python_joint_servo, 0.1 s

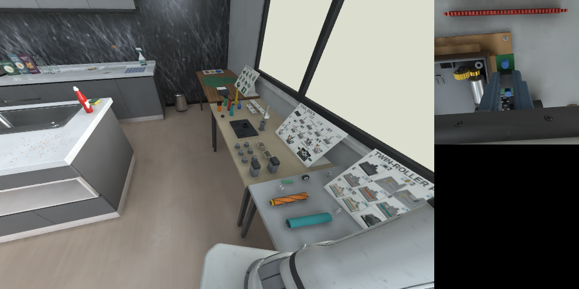R joints 71 19 135 -1 22 -91, 179 -354 93, 1 -6 -100, 36 -93 6, 15. Torso joints 496. Base. Camera 7 160 735, 74 9 -66, 12 -99 0
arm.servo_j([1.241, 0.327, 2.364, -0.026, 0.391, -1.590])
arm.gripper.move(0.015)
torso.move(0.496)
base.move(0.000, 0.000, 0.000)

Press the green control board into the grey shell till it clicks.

arm.servo_j([1.388, 0.302, 2.385, -0.027, 0.386, -1.737])
arm.gripper.move(0.000)
